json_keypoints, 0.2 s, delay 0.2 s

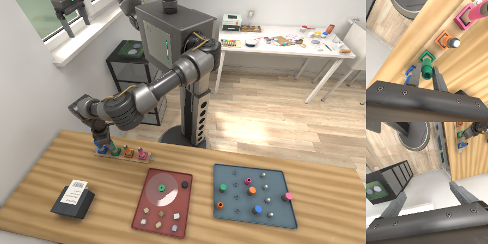R 390 -229 1351, 1 -9 -100, 79 61 -5, 110. L 544 70 900, 0 0 -100, 33 94 0, 27. Base. Camera 522 675 1646, -39 -50 -78, -78 63 -2
{"right": {"points": [389.5, -217.9, 1470.9, 338.6, -267.9, 1354.6, 441.8, -189.1, 1348.1]}, "left": {"points": [544.2, 70.0, 1019.5, 552.0, 92.6, 899.6, 536.2, 48.0, 899.5]}, "base": [0.0, 0.0, 0.000]}

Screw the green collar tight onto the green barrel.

{"left": {"points": [543.7, 70.7, 1019.3, 552.7, 74.8, 899.3, 534.3, 66.6, 899.3]}, "base": [0.1, 0.0, 0.000]}
